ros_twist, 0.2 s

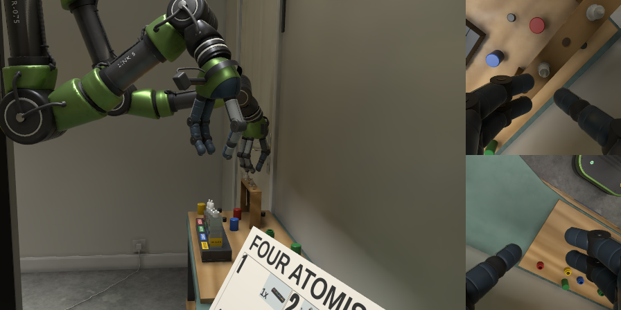R 421 -340 1138, 0 0 -100, -57 82 0, 38, tips 0 -28 145, 12 27 147, -12 27 147. L 595 156 1006, 1 0 -100, 83 56 0, 18, tips 0 18 145, 12 -17 147, -12 -17 146. Base. Camera 330 -1088 1251, 16 97 -16, 99 -15 3

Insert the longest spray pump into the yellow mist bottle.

right_twist: {linear: {x: 0.000, y: 0.000, z: 0.000}, angular: {x: 0.00, y: 0.00, z: 0.00}}
right_gripper: {position: 0.038}
right_thumb: {thumb_x: 0.000, thumb_y: 0.000, thumb_z: 0.000}
right_index: {index_x: 0.000, index_y: 0.000, index_z: 0.000}
right_middle: {middle_x: 0.000, middle_y: 0.000, middle_z: 0.000}
left_twist: {linear: {x: -0.004, y: 0.002, z: -0.037}, angular: {x: 0.00, y: 0.00, z: 0.00}}
left_gripper: {position: 0.017}
left_thumb: {thumb_x: 0.000, thumb_y: 0.000, thumb_z: 0.000}
left_index: {index_x: 0.000, index_y: 0.000, index_z: 0.000}
left_middle: {middle_x: 0.000, middle_y: 0.000, middle_z: 0.000}
cmd_vel: {linear: {x: 0.000, y: 0.000}, angular: {z: 0.00}}
